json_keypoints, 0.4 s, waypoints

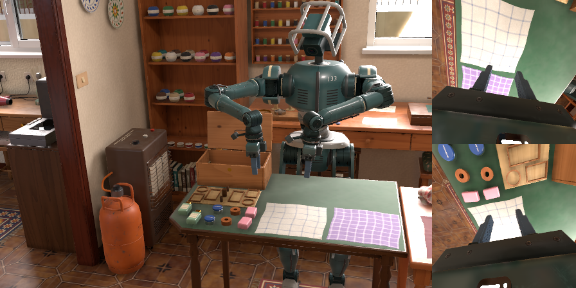R 504 -221 969, 0 5 -100, -100 5 1, 49. L 512 -19 970, -1 -8 -100, -100 5 1, 50. Base. Camera 2272 58 1740, -91 -23 -35, -22 97 -5
{"right": {"points": [504.6, -226.9, 1088.8, 538.7, -222.6, 968.8, 469.5, -219.2, 969.2]}, "left": {"points": [513.8, -9.5, 1089.4, 477.2, -17.0, 970.1, 547.2, -20.2, 969.4]}, "base": [0.0, 0.0, 0.000]}

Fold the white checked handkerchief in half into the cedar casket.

{"right": {"points": [556.3, -181.9, 1019.9, 591.1, -176.2, 900.1, 521.8, -172.7, 900.2]}, "left": {"points": [567.1, 36.6, 1020.7, 531.3, 29.1, 901.2, 601.3, 26.2, 900.9]}, "base": [0.0, 0.2, 0.000]}
